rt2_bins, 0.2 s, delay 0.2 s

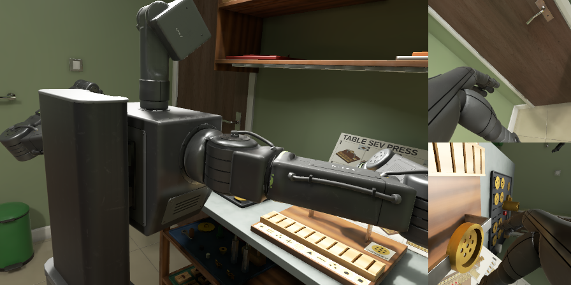R 520 -281 979, 71 12 -69, -17 99 -1, 81, tips 13 -10 103, 20 89 104, 5 88 105, -8 34 55, -18 33 50. L 294 608 1079, 31 14 -94, -85 -40 -34, 81, tips 13 10 103, 18 -89 104, 3 -90 105, -11 -90 102, -24 -88 86. Base. Camera -324 -514 1304, 73 64 -24, 67 -74 6

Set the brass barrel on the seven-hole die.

0 133 147 131 127 137 116 24 128 131 128 128 127 128 128 128 128 128 128 128 128 128 128 128 128 128 128 128 128 0 128 128 128 128 128 128 128 128 128 128 128 128 128 128 128 128 128 128
